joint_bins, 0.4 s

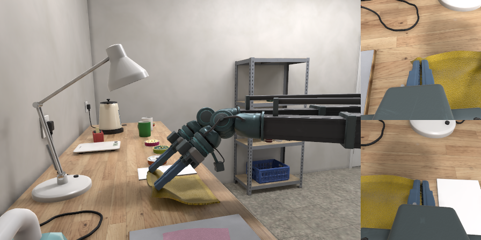R joints -26 210 213 18 -43 -24, 928 312 967, 57 51 -65, 67 -74 0, 3. L joints 9 106 150 -33 -50 46, 834 401 968, 57 51 -65, 68 -73 1, 3. Torso joints 633. Camera 475 858 1228, 53 -84 -15, -85 -53 -2

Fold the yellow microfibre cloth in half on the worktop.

129 115 115 182 174 82 8 124 116 115 62 159 178 5 128
